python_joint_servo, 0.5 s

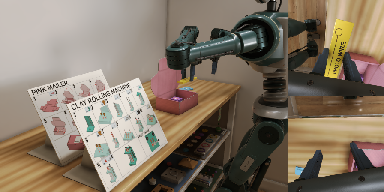R joints 51 62 -55 135 77 -101 56, 319 -232 199, 1 0 -100, -18 98 0, 60. L joints 73 46 -72 130 85 -102 -16, 336 153 233, 0 1 -100, 99 -13 0, 31. Torso joints 467. Base. Camera -147 1462 570, 46 -84 -30, -88 -48 2
right.servo_j([0.888, 1.082, -0.958, 2.365, 1.338, -1.769, 0.980])
right.gripper.move(0.060)
left.servo_j([1.280, 0.803, -1.257, 2.261, 1.480, -1.785, -0.287])
left.gripper.move(0.031)
torso.move(0.467)
base.move(0.000, 0.000, 0.000)

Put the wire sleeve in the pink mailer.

left.gripper.move(0.029)
base.move(0.000, -0.033, 0.001)
